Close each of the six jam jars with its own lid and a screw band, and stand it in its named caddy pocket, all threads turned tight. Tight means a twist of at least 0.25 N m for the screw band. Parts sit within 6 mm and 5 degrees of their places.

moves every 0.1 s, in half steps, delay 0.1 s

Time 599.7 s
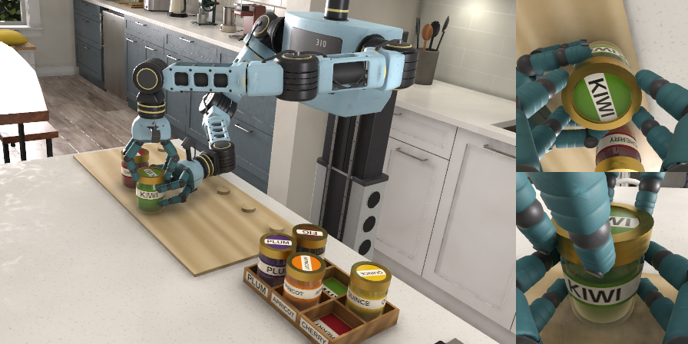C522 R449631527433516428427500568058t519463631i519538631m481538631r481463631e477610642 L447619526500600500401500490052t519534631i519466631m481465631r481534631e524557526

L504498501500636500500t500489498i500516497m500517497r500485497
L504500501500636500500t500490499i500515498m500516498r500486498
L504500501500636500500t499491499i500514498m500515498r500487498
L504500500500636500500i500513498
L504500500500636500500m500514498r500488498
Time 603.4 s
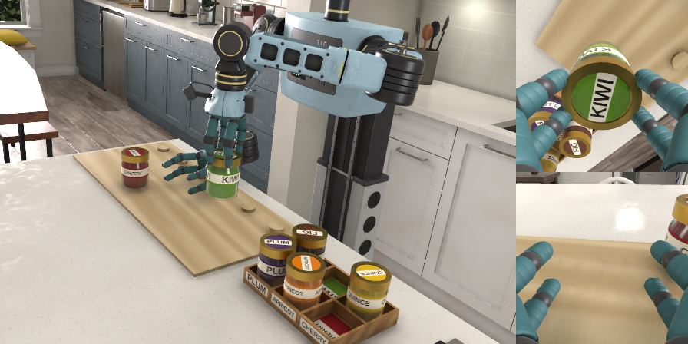C522 R461629548429516431430501572079t519452631i519548631m481548631r481453631e479612660 L496592492499600499513501599052t519534631i519465631m481466631r481534631e575547492

R464500553499508502500 L638498406501438498500i502512498m502512498r502488498
R462500552500508500500 L639498408501440498500i502512498m502512498r502488498
R462500552500508500500 L639498408501440498500i502512498m502512498r502488498
R463500550 L639498408501440498500i502512498m502512498r502488498
R466500549500506500500 L637500408501440498500i502512498m502512498r502488498
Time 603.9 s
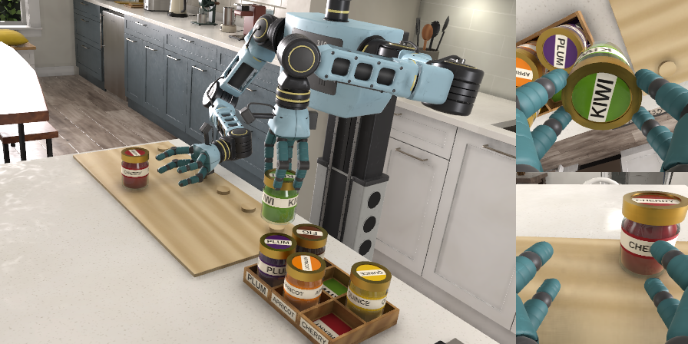C522 R454629557426516435434500575079t519452631i519548631m481548631r481453631e476610667 L521593473499600500474500597052t519534631i519465631m481466631r481534631e596549492

R467500545500506500500 L634500411499442497500i502512498m502512498r502488498
R475500537 L609498429499452497500i502512498m502512498r502488498
R484500524499504502500 L568498458i502512498m502512498r502488498
L530496484i502512498m502512498r502488498
Li502512498m502512498r502488498
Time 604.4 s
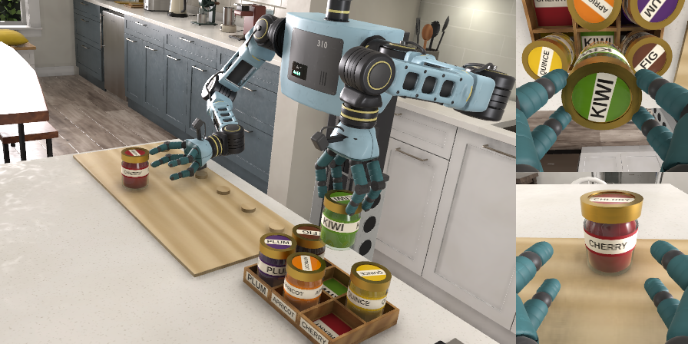C522 R448629565424516437436500577079t519452631i519548631m481548631r481453631e475607674 L546593456499600500441499581052t519534631i519465631m481466631r481534631e610551496

Li502512498m502512498r502488498
Li502512498m502512498r502488498
Li502512498m502512498r502488498
Li502512498m502512498r502488498
R500498504 L500496504i502512498m502512498r502488498
L498496506i502512498m502512498r502488498
R500500506 Li502512498m502512498r502488498
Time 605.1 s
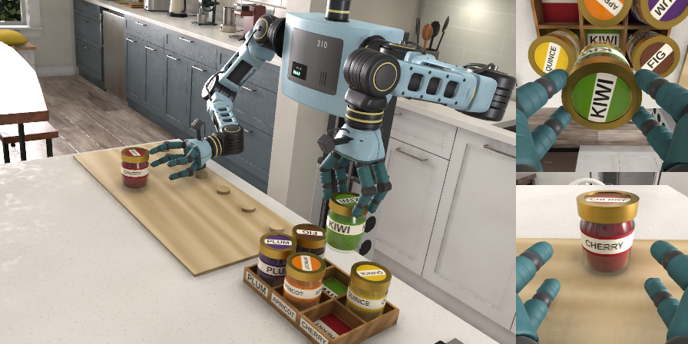C522 R448629566423515438437500578079t519452631i519548631m481548631r481453631e475607674 L547593456500600500440500580052t519534631i519465631m481466631r481534631e611551496

Li502512498m502512498r502488498
Li502512498m502512498r502488498
Li502512498m502512498r502488498
Li502512498m502512498r502488498
R497498501 L500498504i502512498m502512498r502488498
R484498492 L500516504i502512498m502512498r502488498
R469500479499500497500e485498477 L500540504500498500500i503512498m503512498r503488498
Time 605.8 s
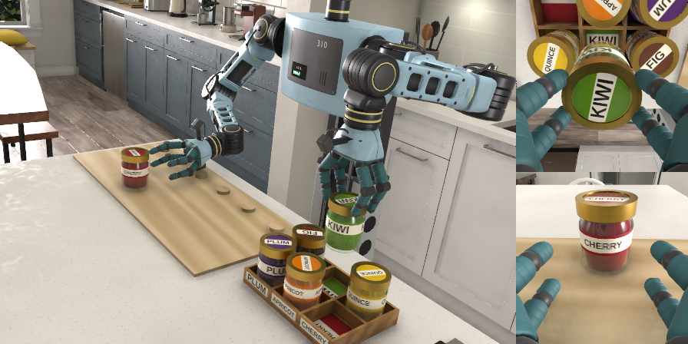C522 R448629566423515438437500578079t519452631i519548631m481548631r481453631e475606674 L546593456500600500440500580052t519534631i519465631m481466631r481534631e611551496

R454500469 L499566504i503512498m503512498r503488498
R447500464 L499580504i503512498m503512498r503488498
R451502466500500500500 L499582504i503512498m503512498r503488498
R458504471 L500576504i503512498m503512498r503488498
R469504479 L502564505i503512498m503512498r503488498
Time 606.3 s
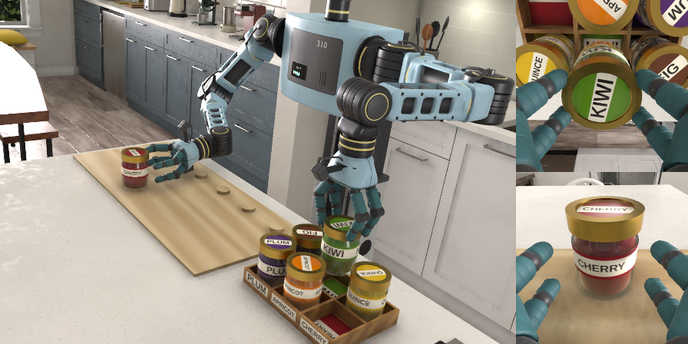C522 R438630559423516438437500578079t519452631i519548631m481548631r481453631e472606667 L546609456500600500439500579052t519534631i519465631m481466631r481534631e611553496

R479502488 L502552505i503512498m503512498r503488498
R490500494 L502536505i503512498m503512498r503488498
L500524504i503512498m503512498r503488498
Li503512498m503512498r503488498
Li503512498m503512498r503488498
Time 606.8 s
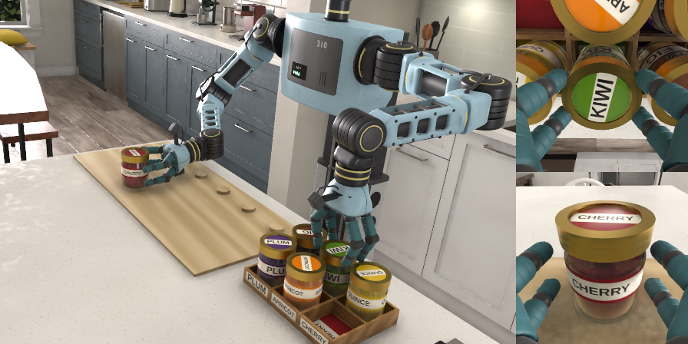C522 R435631556423516438437500578079t519452631i519548631m481548631r481453631e471607665 L546618456500600500439500579052t519534631i519465631m481466631r481534631e611555496

Li503512498m503512498r503488498
Li503512498m503512498r503488498
Lt499493499i503512498m503512498r503489498
Li503512498m503512498r503489498
Rt500513500i500489500m500488500r500511500 L500500504t499496499i502506499m502506499r502494499
L500502504t501500500i500500501m500501500r500500501
Rt500511500i500489500m500488500r500511500 Lt500502500i500498500m500498500r500502500
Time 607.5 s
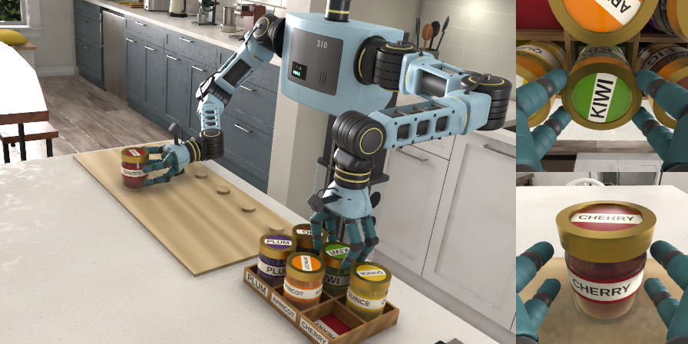C522 R435631556423516438437500578074t519456631i519546631m481545631r481455631e471607665 L546619456500600500439500579053t519534631i519465631m481465631r481534631e611555496

Rt500501500i500502500m500502500r500504500 L501498503t500504500i500496500m500496500r500504500
Rt500501500i500499500m500499500r500501500 L501484503t499509500i500493500m500492500r500508500
Rt500509499i500486498m500485498r500513498 L500458504i500493500m500492500
R510494497t500518497i500471495m500471495r500526494 L483438521500490500500i500493500m500496500
R526488489t500523495i500463491m500463491r500534490e502502494 L454432551500472500500t500503500r500502500e483482493
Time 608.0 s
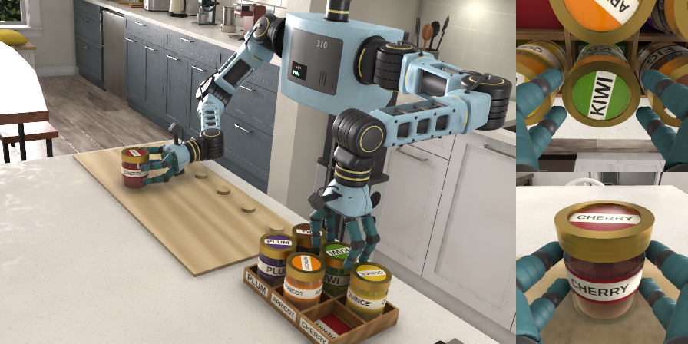C522 R435631556423516438437500578061t519463631i519540631m481540631r481463631e471607665 L546617456500600500439500579066t519541631i519459631m481458631r481541631e611555497

R554484472500496500500e511512472 L424446584500452500500i500499500
R583486453500492500500i500465491e519520458 L402466608500440500500t500500501i500502500
R608492437500484500500e526524450 L391486620500434500500
R622494430499476502500e529522449 L386494627502432501500t500499500
R629494428497470501500e529518449 L383498628502430501500
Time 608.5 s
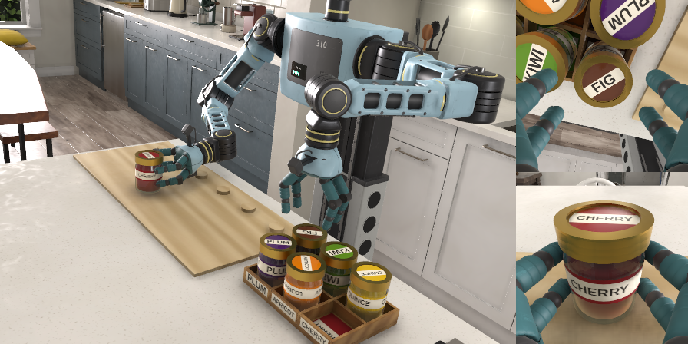C522 R449629547427516434433500574058t519464631i519539631m481538631r481465631e475610657 L528607475500600499415501552071t519543632i519456631m481457631r481543631e601552493

R630496426498468499500e527516448 L382498630502430501500
R627500427498468499500e527516446 L382498630502432501500
R621508432500470500500e531514443 L382498630501432503500
R598510446500476500500 L383498628501432503500
R559508470 L382498630501430503500
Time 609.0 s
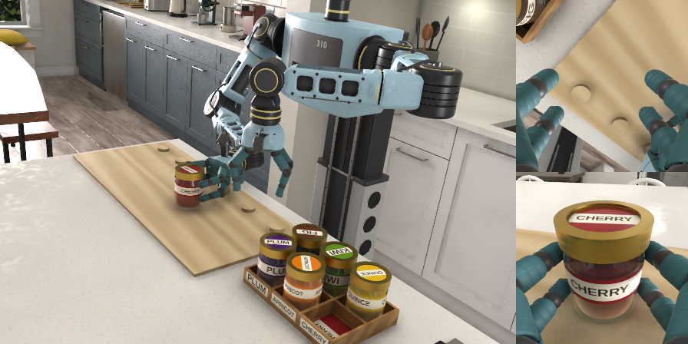C522 R473629532441516421420500560058t519464631i519539631m481538631r481465631e480613648 L506607498501600500400501510070t519543631i519457631m481457631r481543631e582550491

R526502489 L386506627501432503500
L389518624499434502500
L412534599499448502500
L448544561501468503500
L479546526501486503500
